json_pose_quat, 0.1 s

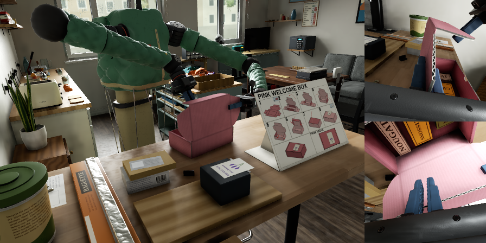R 647 -164 194, 62 -2 -79, 21 97 13, 8. L 752 -37 171, -10 -99 -1, -99 10 -9, 2. Base. Camera 1421 -913 526, -70 62 -36, 68 74 -5
{"right": {"position": [0.647, -0.164, 0.194], "rotation": [0.325, 0.121, 0.938, 0.030], "gripper": 0.008}, "left": {"position": [0.752, -0.037, 0.171], "rotation": [0.503, 0.451, -0.548, 0.494], "gripper": 0.002}, "base": [0.000, 0.000, 0.000]}

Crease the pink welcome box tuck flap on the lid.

{"right": {"position": [0.634, -0.208, 0.202], "rotation": [0.335, 0.172, 0.924, 0.061], "gripper": 0.017}, "left": {"position": [0.760, -0.034, 0.171], "rotation": [0.523, 0.471, -0.529, 0.475], "gripper": 0.036}, "base": [0.000, 0.000, 0.001]}
